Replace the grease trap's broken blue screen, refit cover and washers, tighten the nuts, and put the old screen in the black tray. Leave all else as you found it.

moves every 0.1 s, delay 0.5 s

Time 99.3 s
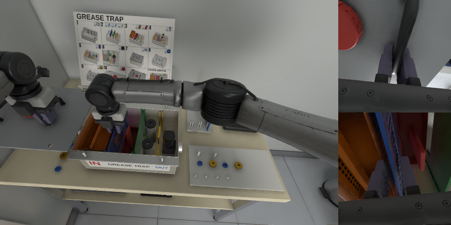C547 R459617335500600500600500496022e540566324 L413597329498600501600502496012e424555247

hold
hold
hold
hold
hold
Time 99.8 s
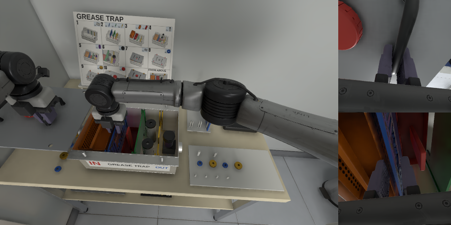C547 R459617335500600500600500496022e540566324 L413597329498600500600502496012e424555248

R500495500
R499488500
R499475501
R499462501
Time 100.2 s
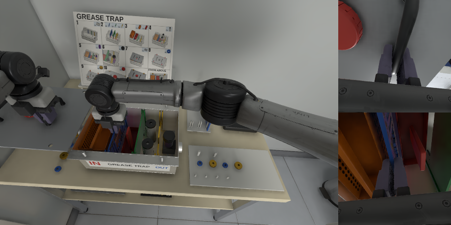C547 R459617335500600500600500496004e540566324 L413597329498600500600502496012e424555248

R499452501
R499450500
R499449500
R500450500
R504451502e502471503 Le499498499
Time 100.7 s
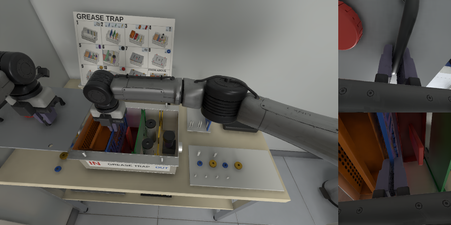C547 R459612335500600500600500496004e540563325 L413597329498600500600502496012e424555248

R510456506
R524468512500500501500
R542485520500501503500
R555497526500501503500
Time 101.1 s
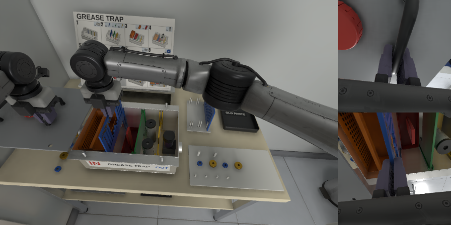C547 R459591335500600500600500496004e540553326 L413597329498600500600502496012e424555248

R559501528500501503500e561506542
R558502527e563498535 Le500501501
R558501527499501503500e564500530
R559502527499501503500e563507524
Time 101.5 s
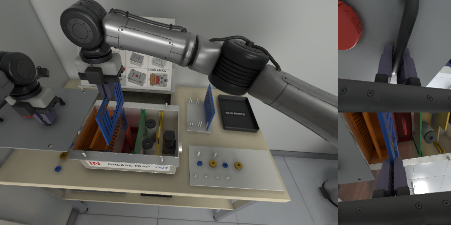C547 R464573337499600500600501496004e545543331 L412597329498600500600502496012e424555247

R559502527500501503500e562506518
R558502526500500502500
R558500527500501503500
R557501527500501503500
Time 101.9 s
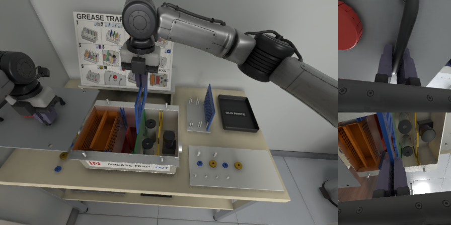C547 R489572347494600501600506494004e570545348 L413597329498600501600502496012e424555248

R557501526500501503500
R557501526500501503500
R558500527500501503500e556501492
R558500527500501502500e556499488
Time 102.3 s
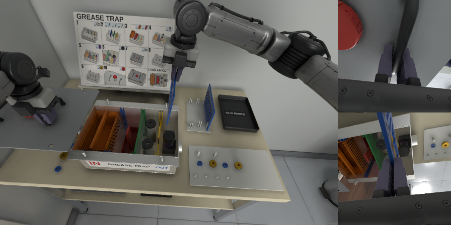C547 R514572358490599501599510494004e597548355 L413597329498600500600502496012e424556248

R557500527500501503500
R557501527500501503500
R557502526500501503500
R556504525500501504500
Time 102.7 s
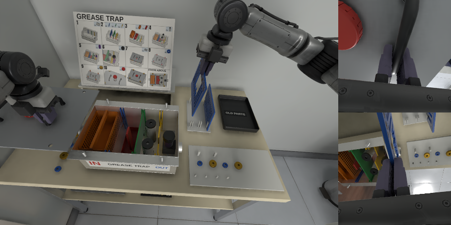C547 R539573368485599502599515492004e623551355 L413597329498600501600502496012e424556248

R554508524500500505500
R548515520501500507500
R539524514501501509500
R529534508501501511500
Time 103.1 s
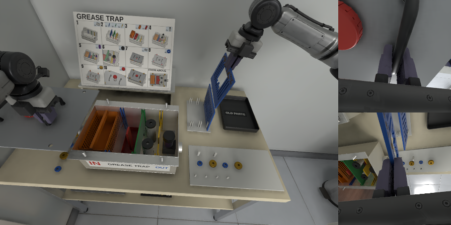C547 R564573379480598502598520491004e646551348 L413597329498600501600502496012e424555248

R520541503501500513500
R515545500501500514500
R513545499501500514500
R513544499501500514500
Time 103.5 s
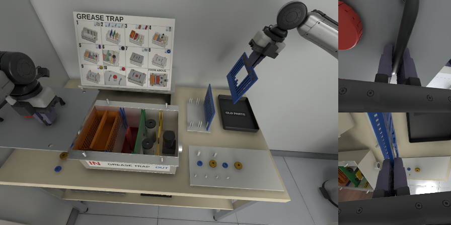C547 R588577389473596502596528491004e663552339 L413597329498600501600502496012e424555247

R513544500502501513500
R511536500501501511500
R508525500501500508500
R504514500501500505500
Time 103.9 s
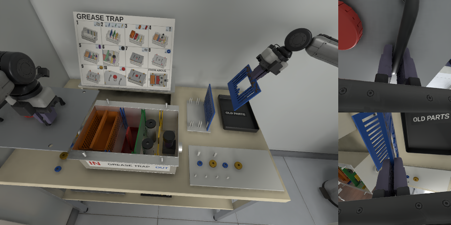C547 R598594390455589504589545491004e674555329 L413597329498600500600502496012e424555248

hold
hold
hold
hold
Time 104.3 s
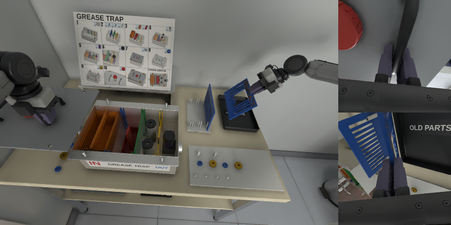C547 R603612390439579506579561491004e679556323 L413597329498600500600502496012e424555248

hold
R499499501
hold
hold
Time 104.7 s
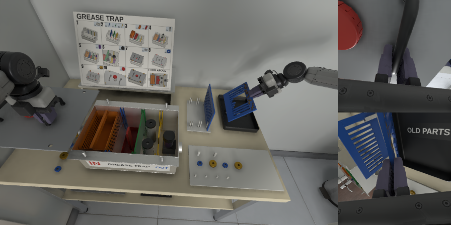C547 R605616389436577507576564492004e680557322 L413597329498600500600502496012e424555248

hold
R498506500500499500500
R497512500
R495515501500499500500
R495516501500498500500
R496516501
R497513501500499500526
R498507500
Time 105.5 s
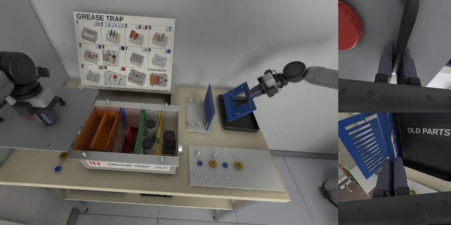C547 R604616390436577506576564493004e679558323 L413597329498600500600502496012e424555248

hold
hold
R500500501
hold
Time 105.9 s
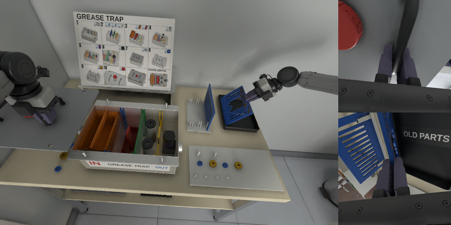C547 R603623390436577505577564494004e677561325 L413597329498600500600502496012e424555248

R500501501
R504506500
R509513500
R513519500
